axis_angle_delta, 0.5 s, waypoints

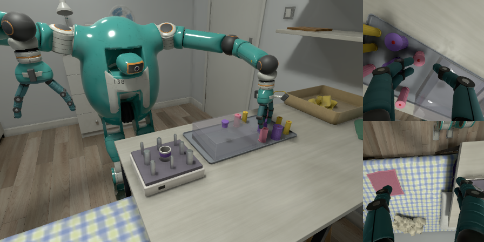R 377 -310 1034, 0 0 -100, 0 100 0, 126, tips 0 -75 146, 12 74 147, -12 74 147. L 541 454 897, 11 5 -99, 45 -89 1, 38, tips 0 28 145, 12 -27 147, -12 -28 146. Base. Camera 1099 -186 1310, -80 38 -46, 43 91 0

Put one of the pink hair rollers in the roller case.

right position: 0.0 0.0 0.0
left position: 0.0 0.9 -0.8; rotation: 0.66 0.30 -0.69 0.3; gripper: 3.9; thumb: 0.0 0.0 0.0; index: 0.0 0.0 0.0; middle: 0.0 0.0 0.0
base: 0.0 0.0 0.0
